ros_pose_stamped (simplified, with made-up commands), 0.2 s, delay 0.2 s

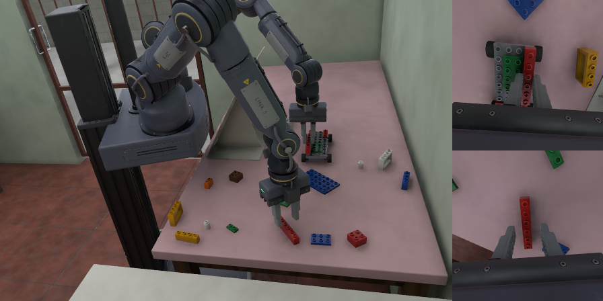R 333 -442 786, 0 0 -100, 96 29 0, 38. L 485 -112 804, 0 0 -100, -94 33 0, 14. Base. Camera 198 -1153 1417, 2 87 -50, 99 -10 -14
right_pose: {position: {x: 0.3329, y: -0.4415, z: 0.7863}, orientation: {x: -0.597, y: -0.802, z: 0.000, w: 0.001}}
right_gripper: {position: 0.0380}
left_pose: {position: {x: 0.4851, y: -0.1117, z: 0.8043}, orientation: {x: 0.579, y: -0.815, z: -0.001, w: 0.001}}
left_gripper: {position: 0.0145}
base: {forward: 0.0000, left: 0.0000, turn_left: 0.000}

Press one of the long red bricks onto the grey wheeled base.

right_pose: {position: {x: 0.3329, y: -0.4413, z: 0.7863}, orientation: {x: -0.597, y: -0.802, z: 0.000, w: 0.001}}
left_pose: {position: {x: 0.4867, y: -0.1121, z: 0.8001}, orientation: {x: 0.579, y: -0.815, z: -0.001, w: 0.001}}
left_gripper: {position: 0.0000}
